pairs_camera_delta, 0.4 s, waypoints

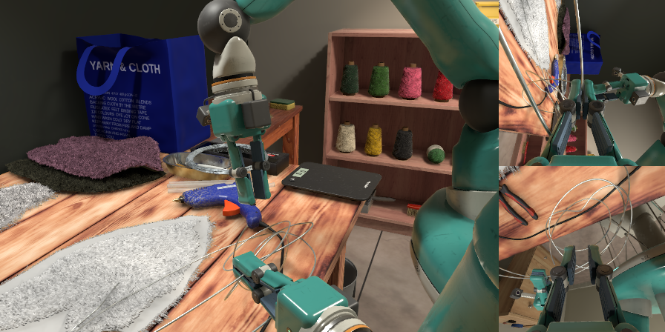R 6 36 597, 17 98 13, 77 -22 60, 16. L -2 118 479, -55 -30 78, -2 -93 -37, 0. Camera 446, -2 -93 -37

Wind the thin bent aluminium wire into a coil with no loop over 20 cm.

R: position x=+35 y=+16 z=-10 rotation rx=+5.8 ry=+42.8 rz=+2.5 | L: position x=+0 y=-1 z=+0 rotation rx=+0.2 ry=+0.7 rz=+0.1 grip=-1
